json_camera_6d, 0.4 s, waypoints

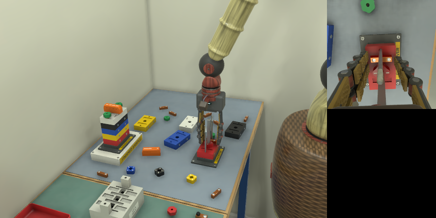R 170 104 1199, 5 89 45, 92 13 -36, 49. Camera 705, -5 -89 -45
{"arm": {"position": [0.170, 0.104, 1.199], "rotation": [0.383, -0.430, 0.817, 0.922, 0.131, -0.364], "gripper": 0.049}}

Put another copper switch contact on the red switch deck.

{"arm": {"position": [0.170, 0.040, 1.179], "rotation": [0.383, -0.430, 0.817, 0.922, 0.131, -0.363], "gripper": 0.052}}
